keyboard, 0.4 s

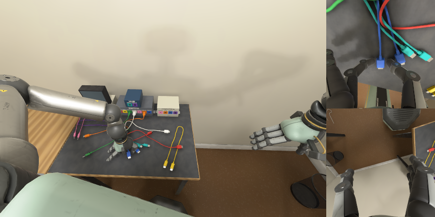R 413 425 195, 0 100 0, -97 0 26, 126, tips 0 -75 145, 23 74 147, 0 74 147, -23 74 147. L -197 680 278, 0 100 -2, 97 0 24, 26, tips 0 23 145, 23 -102 129, 0 -21 146, -23 -103 129. Base. Camera 700, 0 75 67, 100 0 0

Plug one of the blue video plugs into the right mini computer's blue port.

L> d1 f5 w1 x6 thumb 0 -4 0 middle 0 4 0
